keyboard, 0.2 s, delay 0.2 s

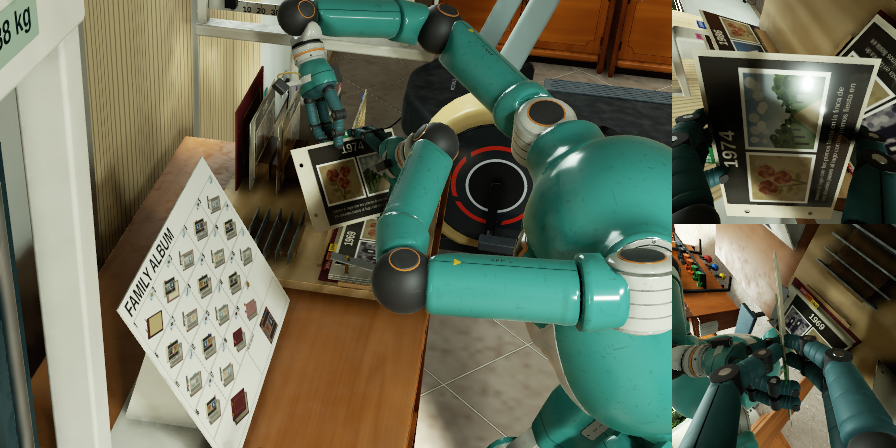R 44 891 1703, 33 76 -56, -38 65 66, 0, tips 0 -9 145, 12 6 146, -12 7 146. L 108 952 1693, -39 64 66, 32 77 -56, 126, tips 0 81 141, 12 -82 141, -12 -82 141. Base. Camera 1104, 3 53 85, 100 -5 0

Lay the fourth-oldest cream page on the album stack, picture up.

R> z7 thumb 0 -4 0 index 0 5 0 middle 0 4 0
